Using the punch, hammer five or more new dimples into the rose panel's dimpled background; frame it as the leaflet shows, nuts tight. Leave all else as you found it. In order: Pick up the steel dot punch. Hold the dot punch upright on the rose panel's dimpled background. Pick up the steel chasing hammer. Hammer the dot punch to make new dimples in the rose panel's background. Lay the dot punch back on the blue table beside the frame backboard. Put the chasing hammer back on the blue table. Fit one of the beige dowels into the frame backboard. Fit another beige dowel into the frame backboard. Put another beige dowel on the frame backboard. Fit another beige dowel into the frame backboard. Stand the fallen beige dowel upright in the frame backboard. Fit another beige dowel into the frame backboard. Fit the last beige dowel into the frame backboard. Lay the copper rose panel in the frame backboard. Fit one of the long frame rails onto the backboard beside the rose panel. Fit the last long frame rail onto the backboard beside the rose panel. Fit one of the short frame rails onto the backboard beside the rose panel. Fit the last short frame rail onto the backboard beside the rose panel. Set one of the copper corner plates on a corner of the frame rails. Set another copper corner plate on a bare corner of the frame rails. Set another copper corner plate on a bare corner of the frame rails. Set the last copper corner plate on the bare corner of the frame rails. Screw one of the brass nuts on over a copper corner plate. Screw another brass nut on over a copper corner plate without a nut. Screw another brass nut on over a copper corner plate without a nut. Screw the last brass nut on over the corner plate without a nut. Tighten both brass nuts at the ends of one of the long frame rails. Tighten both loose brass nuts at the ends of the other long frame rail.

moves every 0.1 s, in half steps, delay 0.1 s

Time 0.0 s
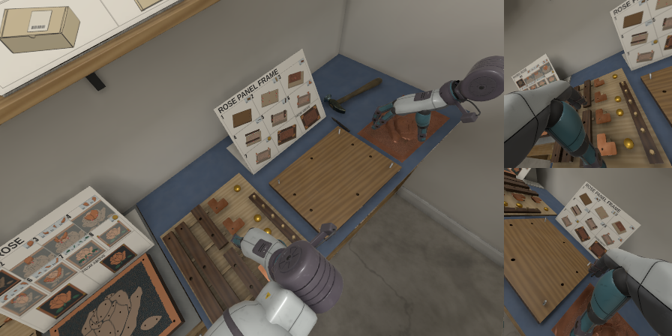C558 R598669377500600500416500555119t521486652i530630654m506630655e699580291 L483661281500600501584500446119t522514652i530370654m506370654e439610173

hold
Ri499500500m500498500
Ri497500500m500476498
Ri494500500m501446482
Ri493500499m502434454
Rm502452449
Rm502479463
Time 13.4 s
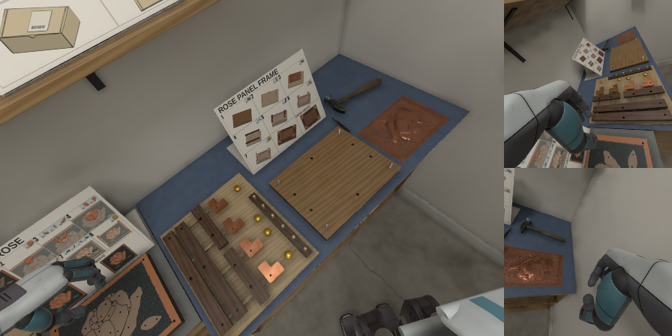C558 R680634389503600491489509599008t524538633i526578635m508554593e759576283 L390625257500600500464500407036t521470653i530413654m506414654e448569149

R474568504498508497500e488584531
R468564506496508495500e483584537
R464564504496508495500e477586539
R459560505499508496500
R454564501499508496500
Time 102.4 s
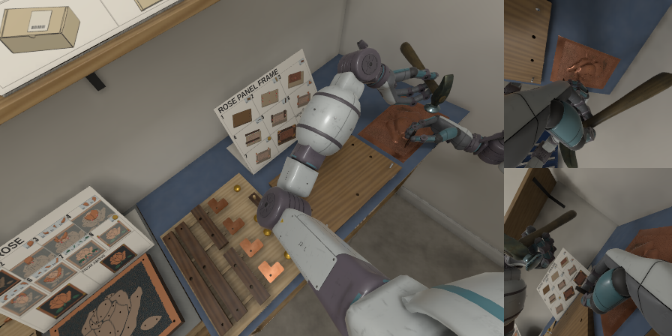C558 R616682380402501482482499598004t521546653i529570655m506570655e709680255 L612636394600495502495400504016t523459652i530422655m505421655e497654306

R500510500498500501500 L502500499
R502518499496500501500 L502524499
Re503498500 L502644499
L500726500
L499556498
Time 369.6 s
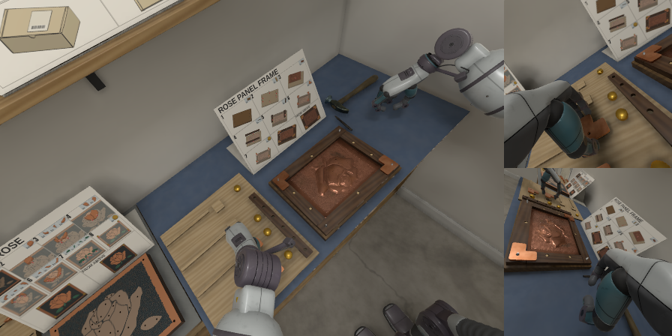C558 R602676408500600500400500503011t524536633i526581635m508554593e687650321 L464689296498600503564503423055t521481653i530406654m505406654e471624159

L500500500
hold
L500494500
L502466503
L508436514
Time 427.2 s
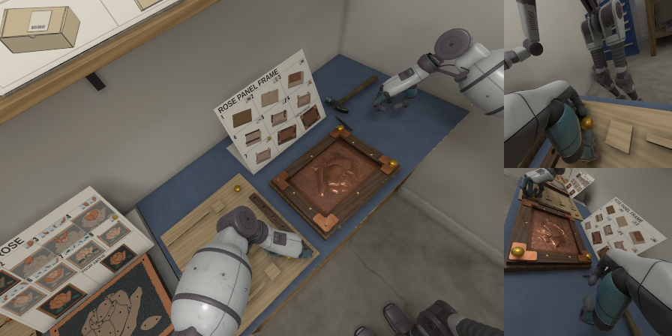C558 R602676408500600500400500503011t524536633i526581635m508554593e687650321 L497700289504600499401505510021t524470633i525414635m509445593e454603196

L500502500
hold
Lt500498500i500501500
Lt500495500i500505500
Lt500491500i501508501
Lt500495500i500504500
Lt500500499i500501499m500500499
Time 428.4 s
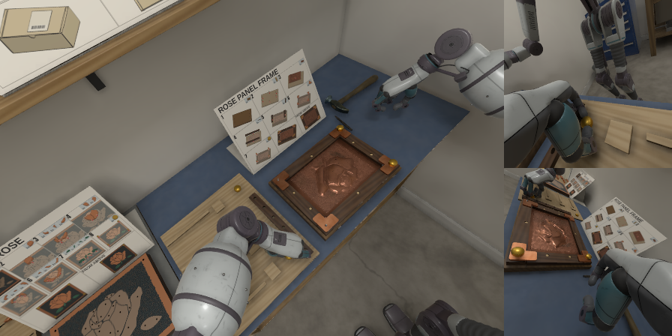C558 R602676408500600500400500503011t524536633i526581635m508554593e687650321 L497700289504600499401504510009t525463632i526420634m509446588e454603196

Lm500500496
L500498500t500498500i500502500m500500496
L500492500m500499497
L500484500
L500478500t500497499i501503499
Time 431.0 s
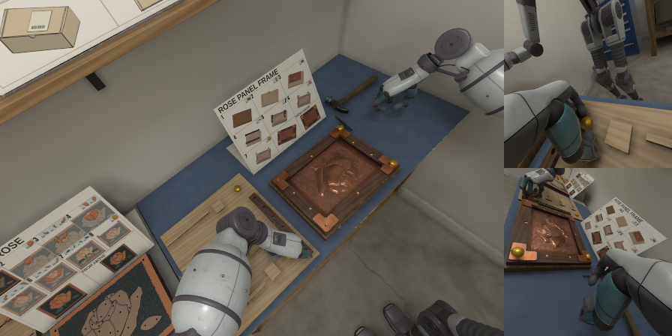C558 R602676408500600500400500503011t524536633i526581635m508554593e687650321 L497700288505600500401505510020t524471633i526413635m509446593e455603196

hold
Lt500498500i500501501
Lt500495500i500504501
Lt500491500i501508501
Lt500490500i501510500
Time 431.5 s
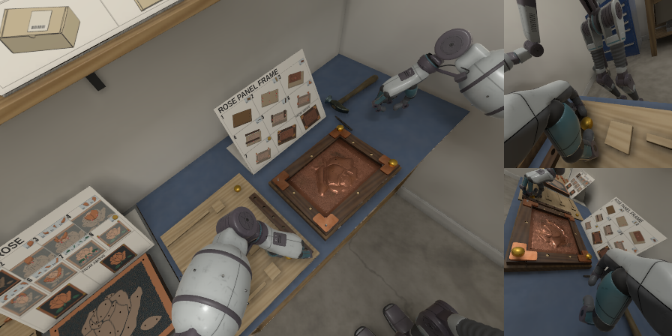C558 R602676408500600500400500503011t524536633i526581635m508554593e687650321 L497700288506600500401506511015t524466633i526416636m509446593e455603196

Lt500501499i500502499
Lt500500499i500501498m500500497
Lt500498498i500503497m500501496
Li500503499
Lt500495499i500504499m500500496
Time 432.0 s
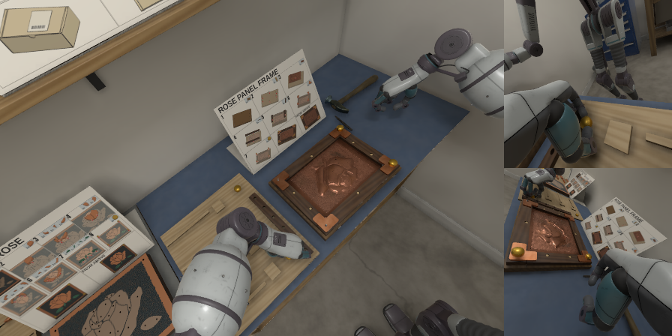C558 R602676408500600500400500503011t524536633i526581635m508554593e687650321 L497701288505600500401505511009t524463632i526421634m509447589e455604196

Lm500500496
Li501504499m500500496
Lm500500496
L498498501i501505499m500500496
L500492500t501495499m500500496
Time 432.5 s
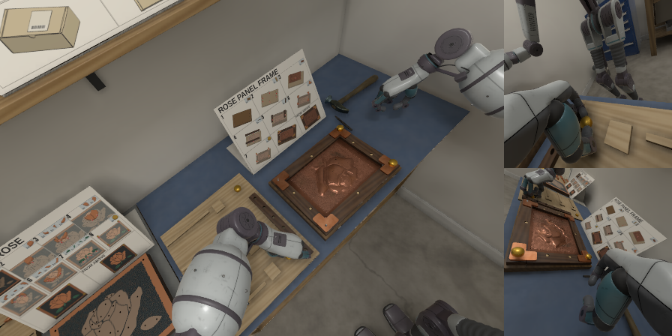C558 R602676408500600500400500503011t524536633i526581635m508554593e687650321 L497701288505600500401505511008t524462632i527421634m509446583e455603196

L501486502t501496499i500504499m500499497
L500484500t501498500i500502500
L500480500t500499500m500498500e494486502
L500480500m500499501
L500486500t500497499
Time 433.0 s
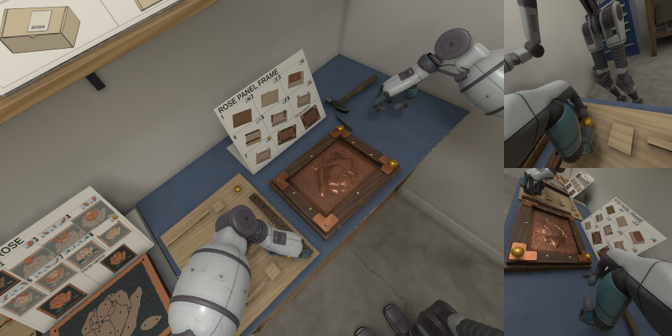C558 R602676408500600500400500503011t524536633i526581635m508554593e687650321 L497696289505600500401505510010t524463633i526421635m509445580e453601195

Li500504498m500500499
Lt500495498
Li501505498
L500494500t501494498
L500462500t501495498m500499499
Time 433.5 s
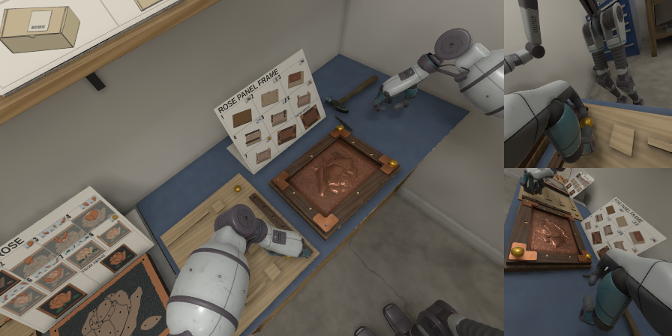C558 R602676408500600500400500503011t524536633i526581635m508554593e687650321 L497695288505600500401505510009t524463633i526421635m509445579e453600195

L500426503t501494498i501506498
L500408510500492500500
L499410518499480498500e489462485
L499424536499462498500
L496440552500444500500
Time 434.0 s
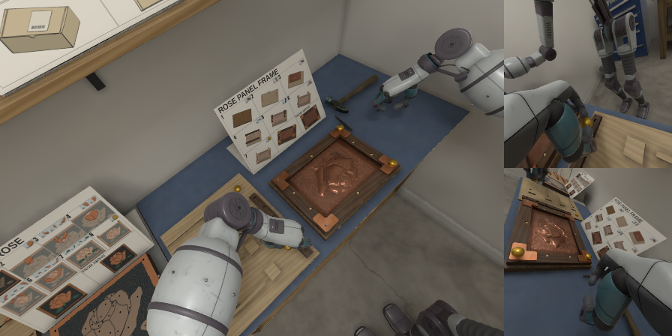C558 R602676408500600500400500503011t524536633i526581635m508554593e687650321 L496673293504600501400505495010t525462633i526421635m509444579e451592190

L496456560499436498500
L493462562500434500500
L495470561502434499500e495482486
L498476561503432500500e496482491
L498482561503432500500e498486497
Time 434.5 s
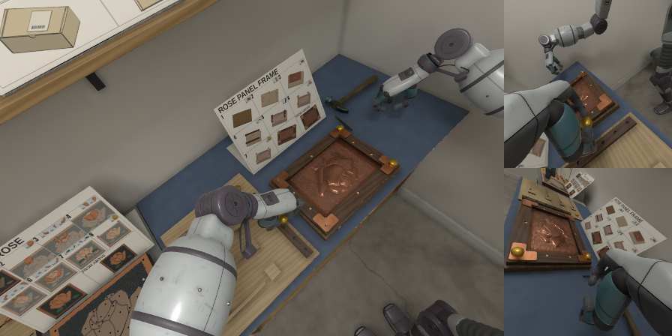C558 R602676408500600500400500503011t524536633i526581635m508554593e687650321 L495664309504600502422504438010t525462633i526421635m509444579e450588188

L496484562503434500500
L496496560503438500500
L498502558503440500500e505526516
L499506560503438500500e514558519
L498512561501434502500e518568529
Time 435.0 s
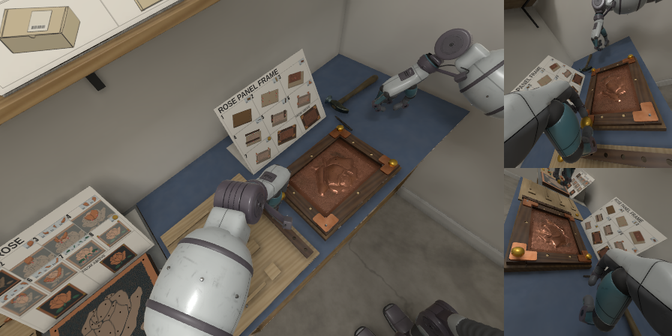C558 R602676408500600500400500503011t524536633i526581635m508554593e687650321 L494662326502600504470504405010t525462633i526421635m509444579e451592192

L496518562502432503500
L497524564502434503500
L498532566502434503500
L497538564502432503500
L498548561501432504500
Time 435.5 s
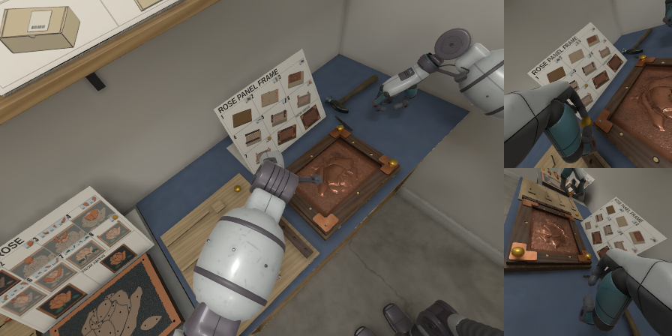C558 R602676408500600500400500503011t524536633i526581635m508554593e687650321 L493669343500600505531504405010t525462633i526421635m509444579e458609208

L500556557501436504500e550568585
L499560543501452504500
L501562524500474503500
L501562509500490503500
L501558502
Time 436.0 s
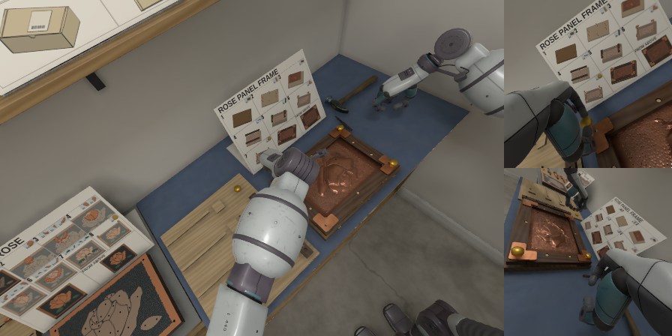C558 R602676409500600500400500503011t524536633i526581635m508554593e687650321 L493684352498600504563505422010t525462633i526421635m509444579e468623221

L500540500t501495498i501505498
Lt500497499i500503499
Lt500498499i500502499m500501501
Lm500501502
Lm500501503
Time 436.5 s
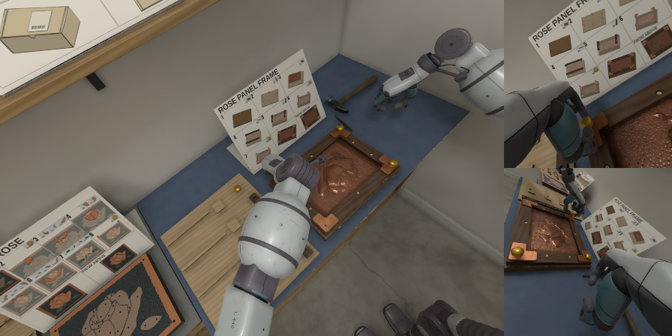C558 R602676408500600500400500503011t524536633i526581635m508554593e687650321 L493689353497600504563505422010t524463633i526421635m509445580e469625221

hold
hold
L499500498
hold
hold
hold
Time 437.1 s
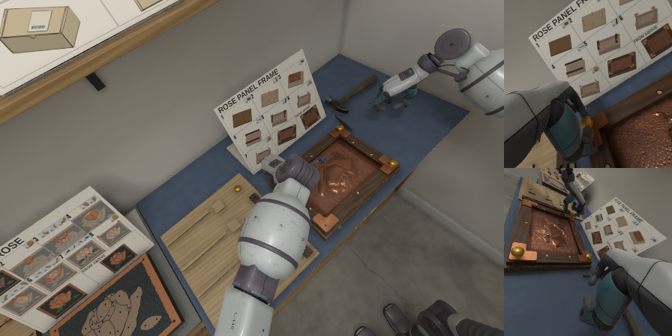C558 R602676408500600500400500503011t524536633i526581635m508554593e687650321 L492689352497600504563505422010t524463633i526421635m509445582e469625221

L500502500
L502504499
L502508499
L500508500500502500500
L500506500500516500500e490486493
L500502500500530500500
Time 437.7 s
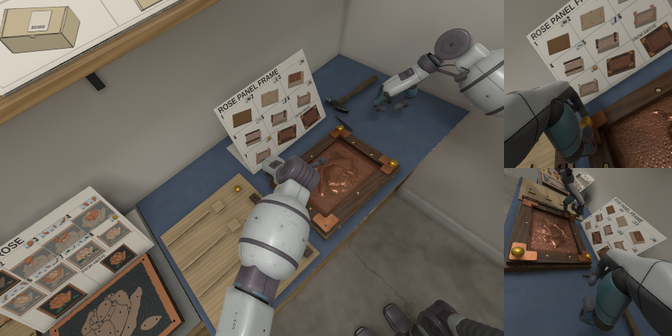C558 R602676408500600500400500503011t524536633i526581635m508554593e687650321 L493690352497600504559505419010t525463632i526421635m509445582e469624220

L498500501502544499500t500497500m500500501
L498502501502554499500i501504499m499500500
L498500501500564500500t500496499m500500499e467450485
L498502501499572498500t500495499i501505498m500499498
L500502500500566497500i501506498m500499498
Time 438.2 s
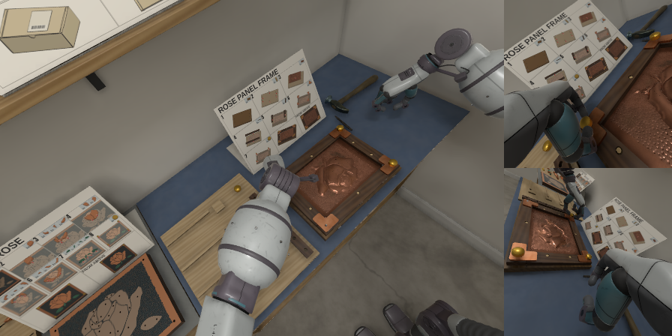C558 R602676408500600500400500503011t524536633i526581635m508554593e687650321 L493691353498600505510505401009t524462633i526421635m509445581e461613217

L498500501500556497500t501495499m500500498e476442515
L498500501500550497500t501495498
L498500501500548497500m500500499e490454527
L498500501499550498500
L500500503499550498500
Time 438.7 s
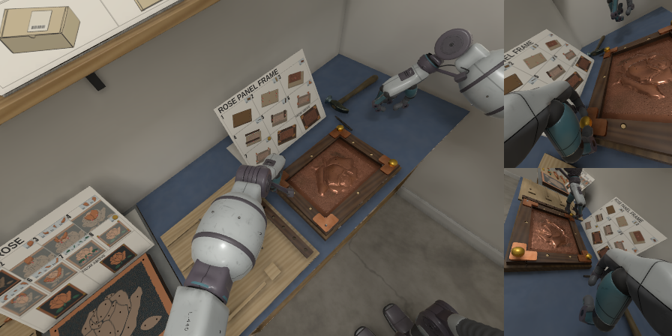C558 R602676408500600500400500503011t524536633i526581635m508554593e687650321 L493691353501600505462505408009t525462633i526421635m509444579e458601222

L501502502499550498500
L501500502499550498500e511510532
L501500502499554498500
L501500502499566498500
L503500500499576498500e536516573
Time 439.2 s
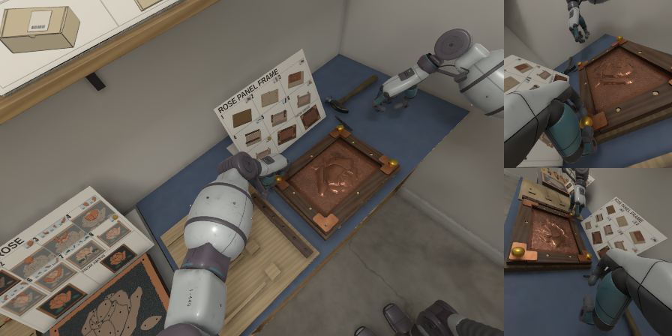C558 R602676408500600500400500503011t524536633i526581635m508554593e687650321 L493691353503600504421505439009t525462633i526421635m509444579e462605232

L503500500497588500500
L504500502498600501500
L506500501498606501500e569490628
L504500499497608502500
L504500499497608502500
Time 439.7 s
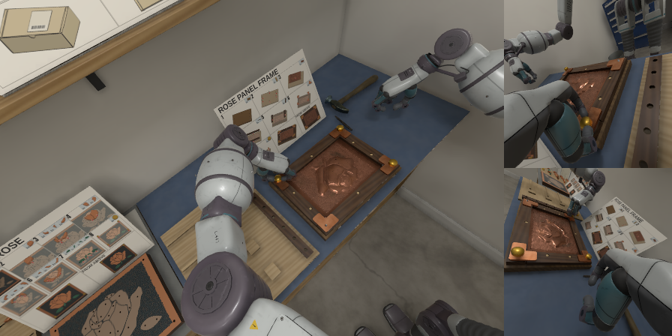C558 R601676408500600500400500503011t524536633i526581635m508554593e687650321 L494691353506600501403505525009t525462633i526421635m509444579e477605260

L504500499495608504500e583476610
L503498498496608505500
L503498498496608505500
L503498498496586505500e538478542
L503496498498546504500
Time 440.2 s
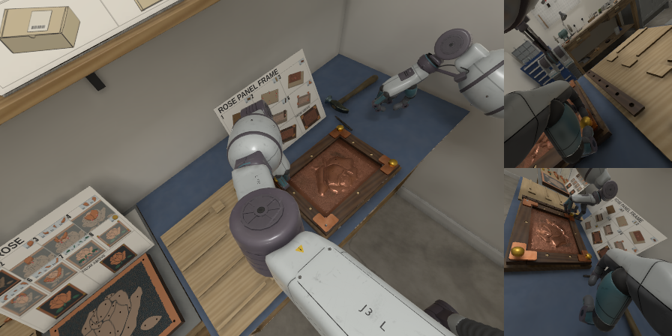C558 R602676408500600500400500503011t524536633i526581635m508554593e687650322 L494691353503600496463505593010t525463633i526422635m509444579e493599280

L500494497
L500492497
L502490499
hold
Lt499494498
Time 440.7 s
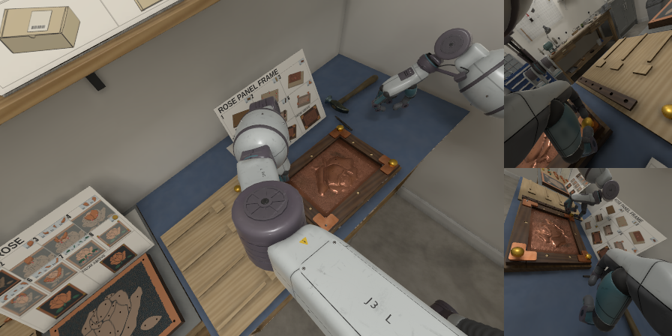C558 R602676408500600500400500503011t524536633i526581635m508554593e687650321 L494689353502600496469504595009t525463633i527423635m509444579e493597280

Lt499496499i500502499
Lt499495499i500503499
Lt500498499i500502499
L500500497t501500500i501500500
L499484498t500501500i500499500
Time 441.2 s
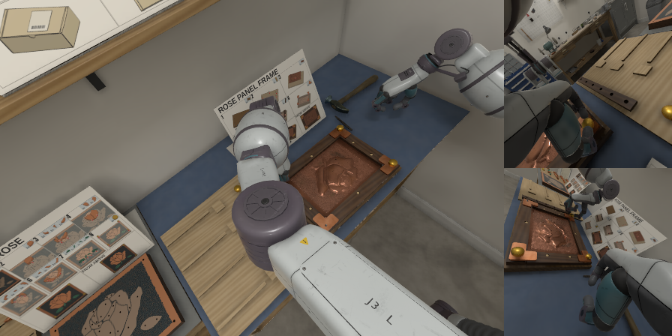C558 R602676408500600500400500503011t524536633i526581635m508554593e687650321 L494689352502600496469505595010t525463633i527423635m509444579e492597280

L500458500t500501500
L507444502502494506500t500500499
L521450509505482516500t500503500i500496500m500501506
L533468515510468527500t500506501i499493500m500502509e484476495
L541484522513458535500i499493500m500502509e488480497
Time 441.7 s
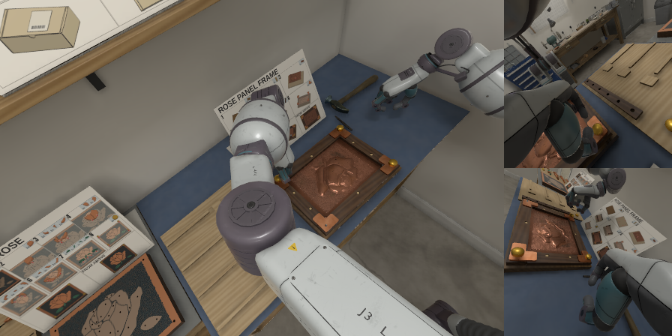C558 R602676408500600500400500503011t524536633i526581635m508554593e687650321 L498678354490599499457496590014t525467633i526418635m509446584e487591277

L542492524516452535500t499504500m500500507e493488498
L541502522518448531500m500499505e494496495
L532496524520444527500
L525498521521442525500m500500502
L519500519521442522500
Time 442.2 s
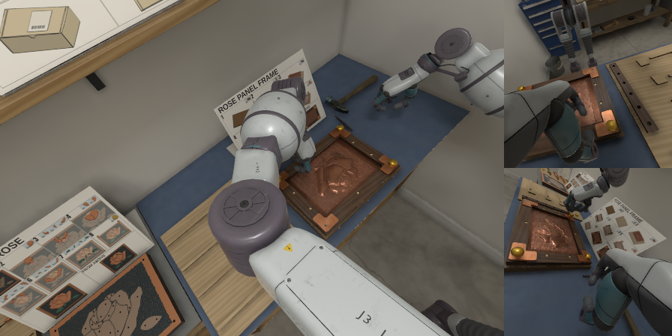C558 R602676408500600500400500503011t524536633i526581635m508554593e687650321 L506676361460591502425466557020t524470633i525414635m509446592e485589276

L514500519523442518500
L509500519523442515500e480494483
L505500516521440512500e480494483
L499500516521440509500e479498478
L492500513522440506500e477500475
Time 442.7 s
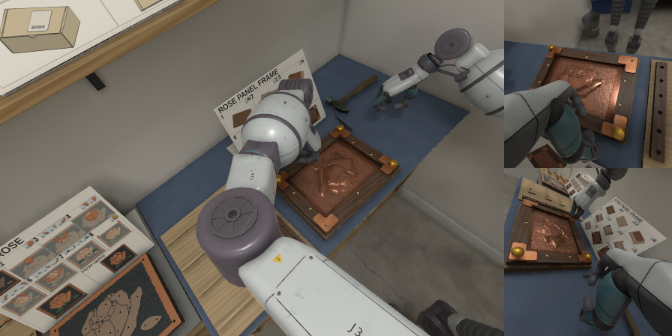C558 R602676408500600500400500503011t524536633i526581635m508554593e687650321 L508676365448585492415448502020t524470633i525414635m509446593e481589272

L488498511522440506500e474498472
L481500509521438505500e473500470
L479500508521438502500
L473498507521438502500
L466500505522438499500
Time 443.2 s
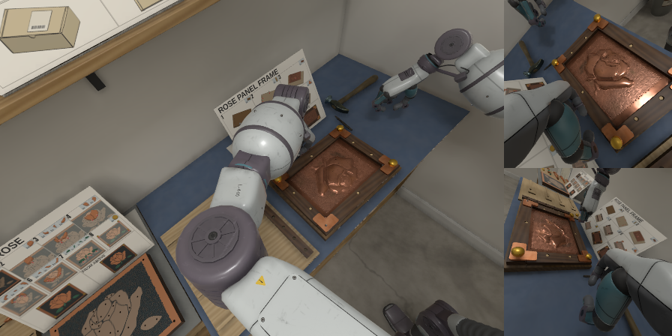C558 R602676408500600500400500503011t524536633i526581635m508554593e687650321 L504676367453586479433450446020t524470633i525414635m509446593e475589265

L461502501522438499500
L456502497522440499500e471502457
L452500495522440499500e470500455
L447500492522438496500e471506450
L445504489522438496500e472512448
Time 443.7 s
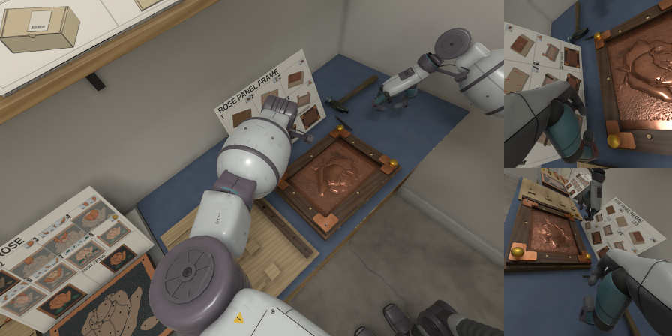C558 R602676408500600500400500503011t524536633i526581635m508554593e687650321 L493676366470591473476465409020t524470633i525414635m509446593e467591253

L439500485522440496500
L436502480522440496500
L431502476524440495500
L427502472524440495500
L424504464523440498500e478514437
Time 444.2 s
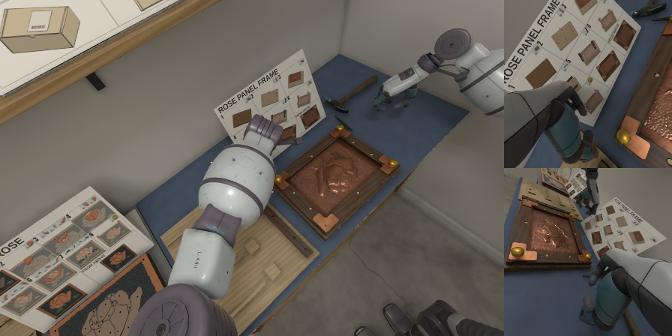C558 R602676408500600500400500503011t524536633i526581635m508554593e687650321 L476677361488597481530485406020t524470633i525414635m509446593e460595237

L420504459524440499500e480512435
L420506455526440498500e484518435
L424512454526440498500e490524438
L433524460522448499500e495526452
L449542468516464498500e502526469
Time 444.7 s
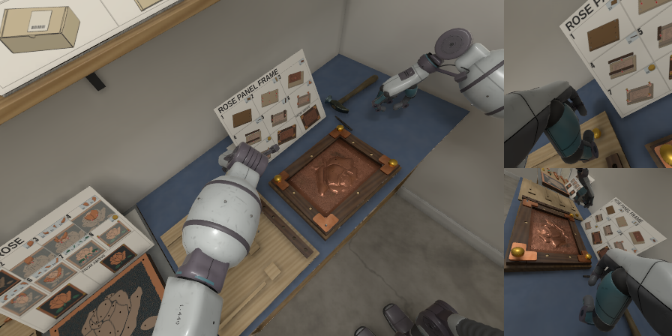C558 R602676408500600500400500503011t524536633i526581635m508554593e687650321 L455679350496600500575503434020t524470633i525414635m509446593e457600221

L466558480508480501500e508528484
L484564492504492502500e512530499
L498558497e509526506
L499528498
hold
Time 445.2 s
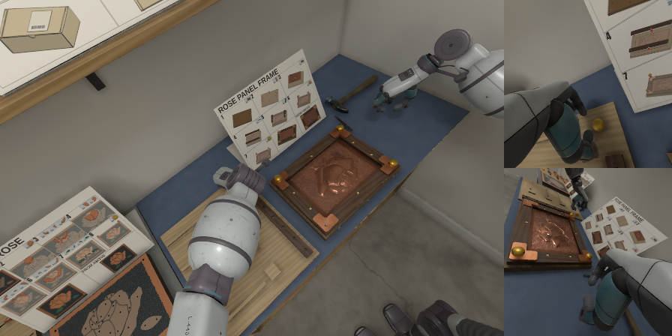C558 R602676408500600500400500503011t524536633i526581635m508554593e687650321 L450693348496600504581506441020t524470633i525414635m509446593e458606219

hold
hold
hold
L507514512
L514528522
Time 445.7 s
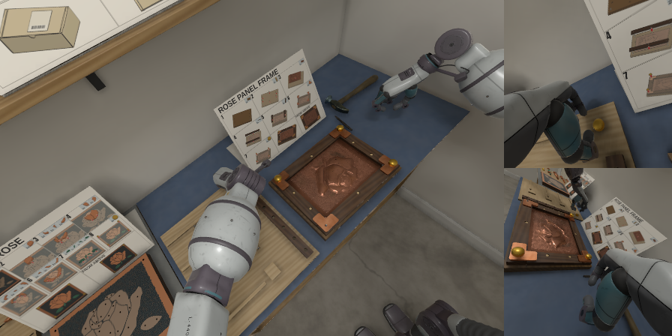C558 R601676408500600500400500503011t524536633i526581635m508554593e687650322 L451693348495600504581506441020t524470633i525414635m509446593e459607220

L513534518
L504524509
L501518504
L500518500
hold
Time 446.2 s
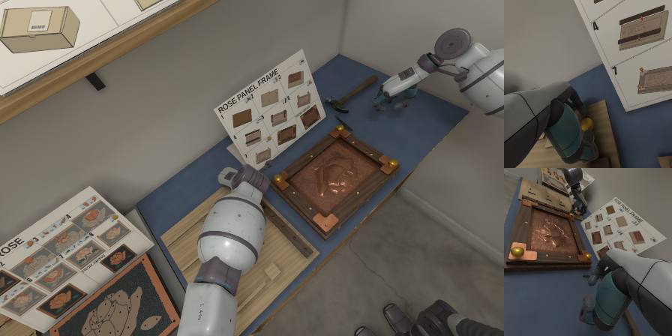C558 R602676408500600500400500503011t524536633i526581635m508554593e687650322 L452700351496600504581506441020t524470633i525414635m509446593e462610224

L502510496
hold
hold
Lt500500501i500501500
Lt500497500i500505500
Lt500493500i501508500
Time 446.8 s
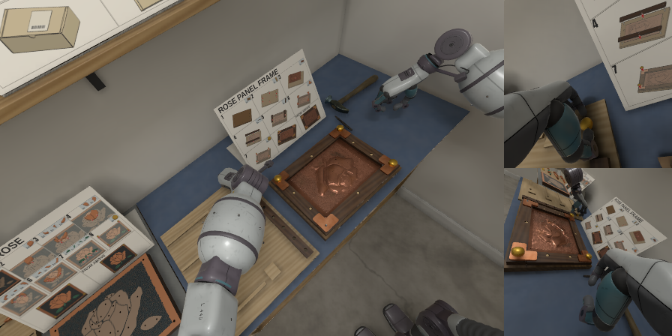C558 R602676408500600500400500503011t524536633i526581635m508554593e687650321 L452700351496600503581505441017t524468633i525414635m509446593e462611224

Lt500498500i500501500
Lt500499500i500501499m500500499
Lt500498499i500503498m500500496
Lt501497499i501505498
Lm500500496
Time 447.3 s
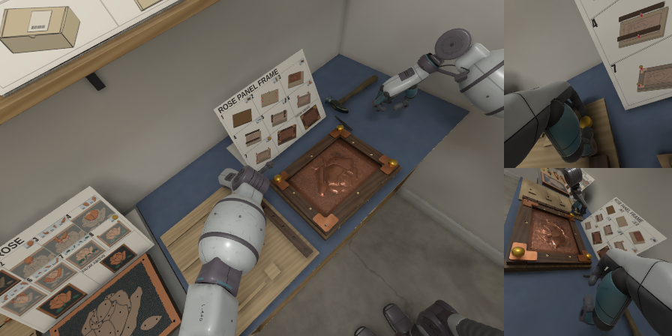C558 R602676408500600500400500503011t524536633i526581635m508554593e687650321 L453701351496600504581506441011t524464632i526420634m509446590e462611224

Lt501495499i501504499m500500496
Lm500500496
Lm500500496
L500502500i500505499m500500496
L500498500m500500496
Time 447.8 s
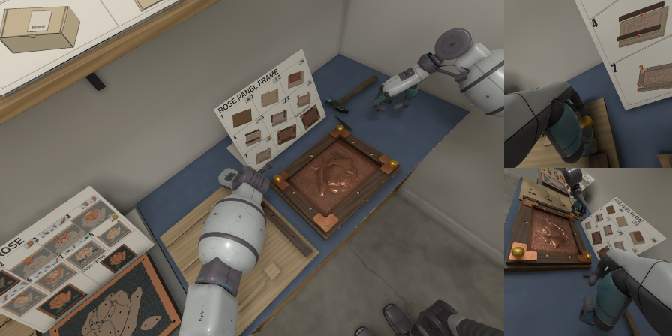C558 R602676408500600500400500503011t524536633i526581635m508554593e687650321 L453701351496600504581506441009t524462631i527420634m509446584e462611224

L500492500m500500496
L500488500
L500484500t501495499i501505498m500499498
L500480500
L500478500e496484501
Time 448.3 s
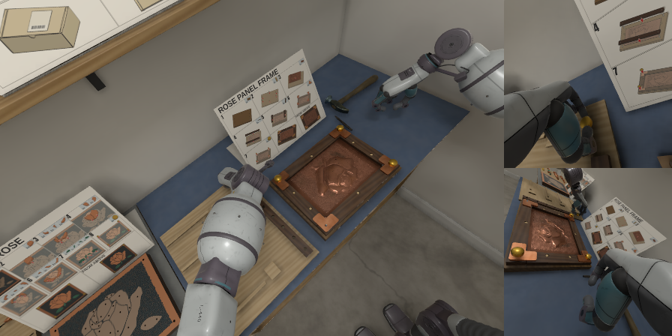C558 R602676408500600500400500503011t524536633i526581635m508554593e687650322 L453698351495600504580506441009t524463632i526421635m509445579e461610223

L500486500e497486502
Le498496501
hold
hold
hold
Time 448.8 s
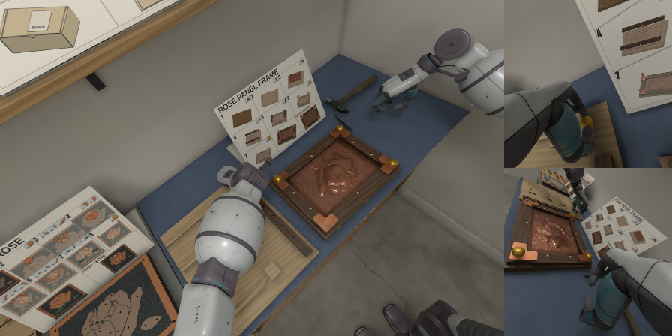C558 R602676408500600500400500503011t524536633i526581635m508554593e687650321 L453696351496600504580506441010t524463632i526421635m509445579e460608223

hold
hold
hold
L500500500
hold
hold
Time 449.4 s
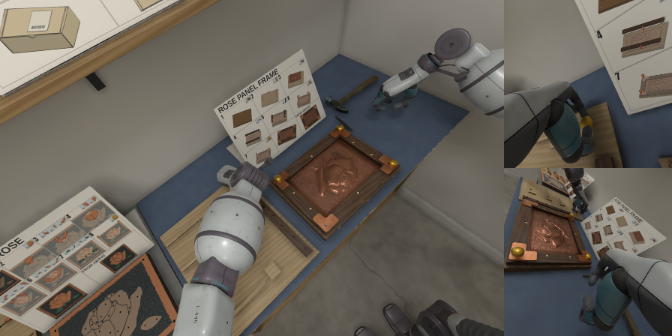C558 R602676408500600500400500503011t524536633i526581635m508554593e687650321 L453696351496600504580506441010t524463632i526421635m509445579e461608223

hold
L500462500
L502424499
L507402500500506500500e478454487
L518408497499516498500e477452482
L536422496499536498500e478456469
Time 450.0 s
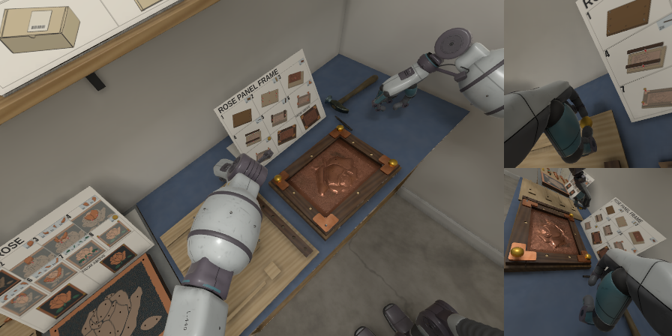C558 R602676408500600500400500503011t524536633i526581635m508554593e687650321 L454680351495600504578506438010t524462632i526421635m509445579e456600220

L555440490500556500500e477460458
L570460481500564500500e480464453
L580470471499566498500e483468453
L589476459500566497500e485468452
L597490449500566497500e487472452
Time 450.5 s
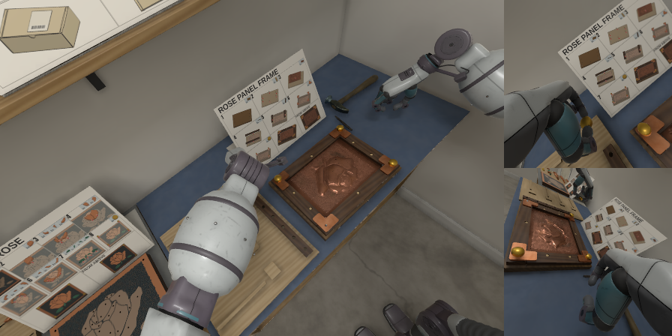C558 R601676408500600500400500503011t524536633i526581635m508554593e687650321 L471666346497600505537506407010t524462632i526421635m509445579e451590208

L602502440500564497500e489478458
L604504436500560497500e493480463
L605516430498556497500e496486471
L604518432498552497500e496488478
L601526428498550497500e497494482
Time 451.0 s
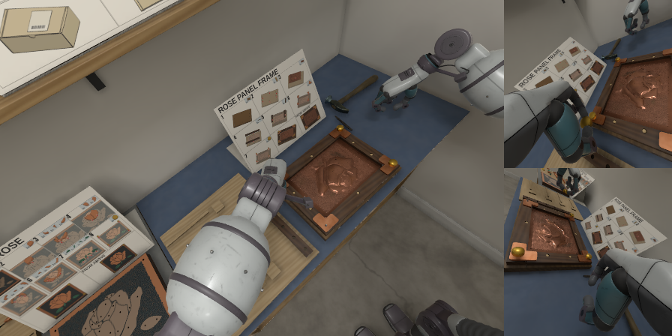C558 R601676408500600500400500503011t524536633i526581635m508554593e687650321 L499668329499600506482506402010t524462632i526421635m509445579e450586198

L600532427498548497500e499500486
L597536429499544498500e500504493
L589544432499540498500e503508500
L565554447498528497500e504518505
L536552474499514498500
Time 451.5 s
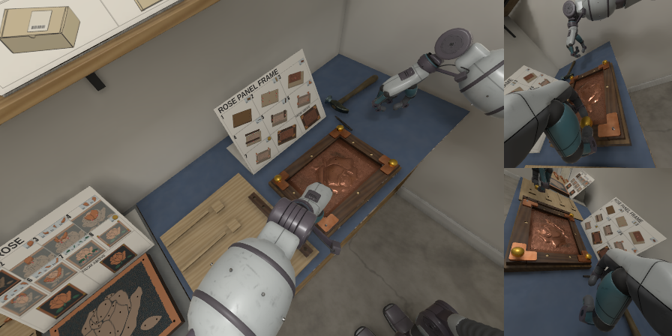C558 R602676408500600500400500503011t524536633i526581635m508554593e687650321 L524678310502600505445505417010t524462632i526421635m509445579e450588196

L516558488499506498500
L505552496
L502530499
L502510499499500498500
hold
